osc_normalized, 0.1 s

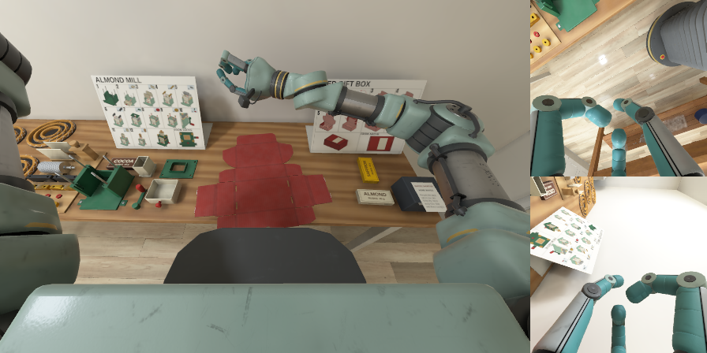R 584 113 393, 43 90 -2, 42 -18 89, 9, tips 0 0 146, 17 9 109, -16 9 109. L 164 588 302, 0 0 -100, 0 -100 0, 9, tips 0 0 147, 16 -9 109, -17 -9 109. Base. Head 0 55. Camera 98 2 617, 57 0 -82, 0 -100 0

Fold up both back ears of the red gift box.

[-0.070, -0.034, 0.027, 0.026, -0.092, 0.060, 0.87, 0.000, 0.000, 0.000, 0.000, 0.000, 0.000, 0.000, 0.000, 0.000, 0.000, 0.000, 0.000, 0.000, 0.000, 0.000, 0.86, 0.000, 0.000, 0.000, 0.000, 0.000, 0.000, 0.000, 0.000, 0.000, 0.000, 0.000, 0.000, 0.000, 0.000]
